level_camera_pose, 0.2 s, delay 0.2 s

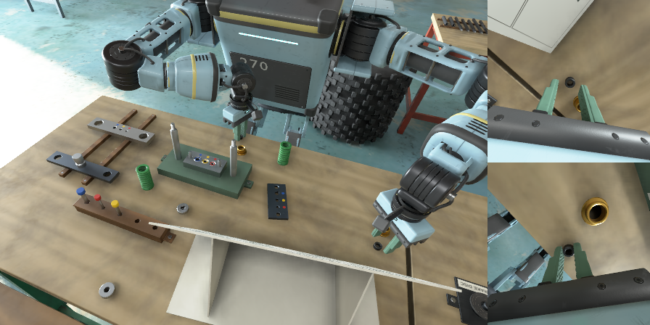R 10 602 730, 1 100 1, -68 1 -74, 18. L 347 578 332, 0 100 0, -30 0 95, 35. Base. Camera 617, 3 71 71, 100 -4 0
R502651432501600501432501426018 L587645333500600500470500595035 B500500500

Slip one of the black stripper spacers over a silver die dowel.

R495642425500600500432500427010
